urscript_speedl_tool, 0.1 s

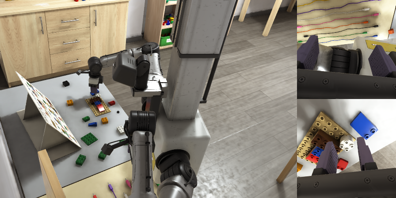R -198 1114 1373, 0 100 0, 7 0 100, 39. L 47 755 579, 0 100 -1, -20 1 98, 94. Base. Camera 1182, 7 64 76, 99 -11 0

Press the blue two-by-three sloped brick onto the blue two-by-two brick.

speedl(in_tool([0.006, 0.097, 0.037, 0.01, 0.00, -1.52]), a=5) # right
rq_move(151) # right
speedl(in_tool([0.000, 0.000, 0.000, 0.00, 0.00, 0.00]), a=5) # left
rq_move(0) # left
set_base([0.000, 0.000, 0.00])
